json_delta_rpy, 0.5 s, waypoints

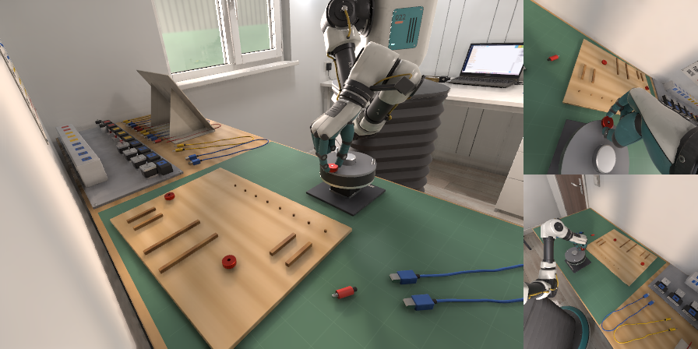R 441 -296 105, 0 0 -100, 38 -92 0, 10, tips 13 29 124, 17 63 126, 6 45 63, -10 43 56, -22 42 51. Base. Camera 975 -434 387, -88 -3 -48, 1 100 -9

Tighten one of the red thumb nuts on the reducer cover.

{"arm": {"position": {"x": -1.1, "y": 0.9, "z": 0.3}, "rotation": {"roll": 0.0, "pitch": 0.6, "yaw": -0.5}, "grip": 0.21, "thumb": {"thumb_x": 0.7, "thumb_y": -7.5, "thumb_z": 0.2}, "index": {"index_x": -0.6, "index_y": 8.5, "index_z": -0.4}, "middle": {"middle_x": 0.0, "middle_y": -1.0, "middle_z": 4.0}, "ring": {"ring_x": 0.0, "ring_y": -1.5, "ring_z": 2.5}, "little": {"little_x": 0.0, "little_y": -1.5, "little_z": 2.5}}, "base": {"forward": 0.1, "left": 0.0, "turn_left": 0.0}}
